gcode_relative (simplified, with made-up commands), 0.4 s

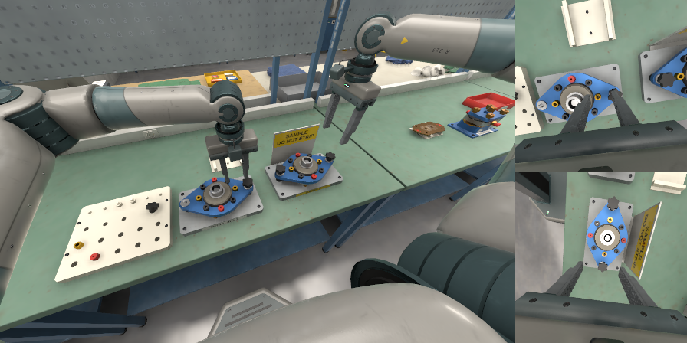R 500 -430 193, 0 0 -100, 100 0 0, 84. L 502 -82 99, 7 0 -100, -3 -100 0, 50. Base. Camera 130 -29 530, 63 -22 -74, -33 -95 0

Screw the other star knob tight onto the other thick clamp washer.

T2 G91 G1 X16.0 Y67.4 Z0.4 A1.2 B-6.7 C33.4 S50.3
